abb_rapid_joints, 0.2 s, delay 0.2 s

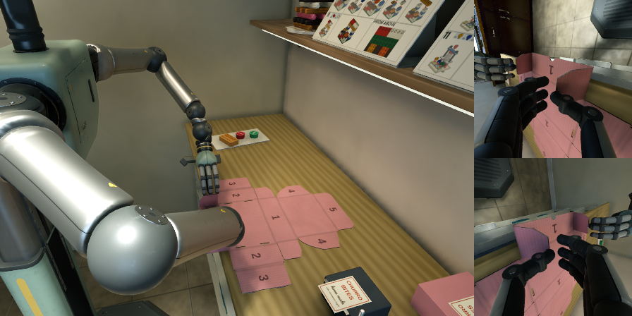R joints 81 54 -119 109 -20 15 51, 441 -90 84, -1 74 -67, 0 67 74, 4, tips 0 -6 140, 23 15 146, 0 15 146, -23 15 146. L joints 81 57 -120 109 -19 16 49, 441 108 83, 1 -74 -67, -1 67 -74, 3, tips 0 5 140, 23 -16 146, 0 -16 146, -23 -16 146. Torso joints 857. Base. Camera 362 -772 730, 17 85 -50, 98 -20 0
T_ROB_R: MoveAbsJ [80.6,53.9,-119.2,108.7,-19.7,15.5,50.8], vmax, fine, tool0;
T_ROB_R: g_MoveTo 3.6;
T_ROB_R: Set_thumb [0.0,-6.0,140.4];
T_ROB_R: Set_index [23.0,15.4,146.2];
T_ROB_R: Set_middle [0.0,15.4,146.2];
T_ROB_R: Set_ring [-23.0,15.4,146.2];
T_ROB_L: MoveAbsJ [80.8,56.6,-119.9,109.2,-19.4,15.6,49.4], vmax, fine, tool0;
T_ROB_L: g_MoveTo 2.8;
T_ROB_L: Set_thumb [0.0,4.8,140.0];
T_ROB_L: Set_index [23.0,-15.7,146.2];
T_ROB_L: Set_middle [0.0,-15.7,146.2];
T_ROB_L: Set_ring [-23.0,-15.7,146.2];
Set_torso [856.8];
Set_base [0.0,0.0,0.0];

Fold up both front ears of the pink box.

T_ROB_R: MoveAbsJ [74.6,47.5,-118.2,104.2,-16.4,12.1,50.6], vmax, fine, tool0;
T_ROB_R: g_MoveTo 22.2;
T_ROB_R: Set_thumb [0.0,-24.7,147.5];
T_ROB_R: Set_index [23.0,15.6,146.3];
T_ROB_R: Set_middle [0.0,15.6,146.3];
T_ROB_R: Set_ring [-23.0,15.6,146.3];
T_ROB_L: MoveAbsJ [74.6,50.2,-118.8,104.7,-15.7,12.4,49.3], vmax, fine, tool0;
T_ROB_L: g_MoveTo 22.2;
T_ROB_L: Set_thumb [0.0,24.4,146.8];
T_ROB_L: Set_index [23.0,-15.9,146.3];
T_ROB_L: Set_middle [0.0,-15.9,146.3];
T_ROB_L: Set_ring [-23.0,-15.9,146.3];
